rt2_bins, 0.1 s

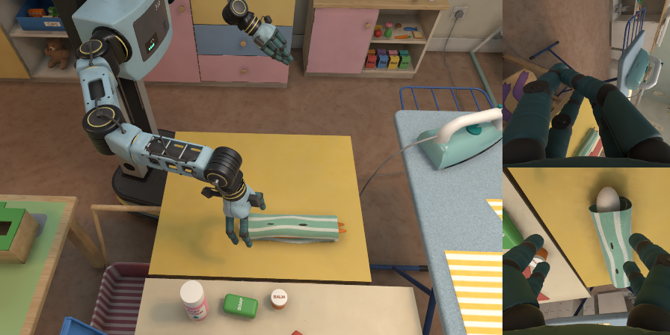R 591 -498 907, 26 0 -97, 2 100 0, 92, tips 18 -54 131, 19 54 131, -19 54 131, -19 -54 131. L 528 121 942, 82 0 -57, 57 0 82, 0, tips 19 -20 124, 19 -30 140, -19 -10 140, -19 10 140. Base. Camera 738 -942 1795, -18 56 -81, 95 30 0

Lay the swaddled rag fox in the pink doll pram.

0 128 128 128 128 128 128 45 128 128 128 128 128 128 128 128 128 128 128 128 128 128 128 128 128 128 255 128 128 128 128 128 128 128 128 128 128 128 128 120 114 137
